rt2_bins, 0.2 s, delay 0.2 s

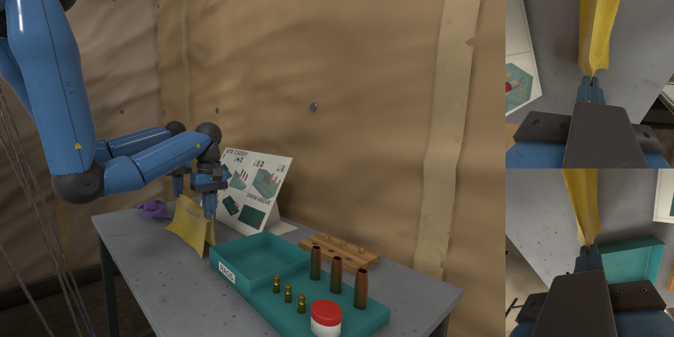R 419 -238 127, 0 0 -100, 97 -23 0, 4. L 479 20 127, 0 -1 -100, -97 23 0, 3. Base. Camera -63 -849 399, 72 67 -18, 68 -73 0

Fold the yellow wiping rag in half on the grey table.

0 130 127 132 126 126 128 242 131 127 133 128 128 128 242 128 128 128
